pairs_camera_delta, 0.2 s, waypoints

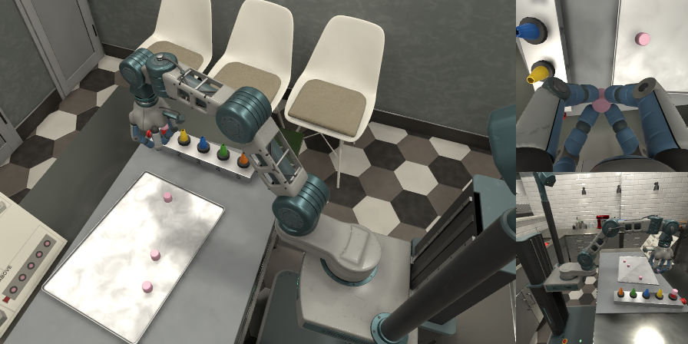R -296 -89 1094, -6 61 79, -93 25 -26, 18, tips 0 -19 156, 18 0 156, 0 18 157, -19 0 157. Base. Camera 993, 5 -60 -79

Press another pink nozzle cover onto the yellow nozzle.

position x=+32 y=-41 z=+36 rotation rx=+0.5 ry=-0.1 rz=-0.5 grip=-15 thumb thumb_x=+0 thumb_y=+20 thumb_z=-11 index index_x=-28 index_y=+0 index_z=-18 middle middle_x=-1 middle_y=-31 middle_z=-20 ring ring_x=+30 ring_y=+0 ring_z=-19 | base forward=+0 left=+0 turn_left=+0.0
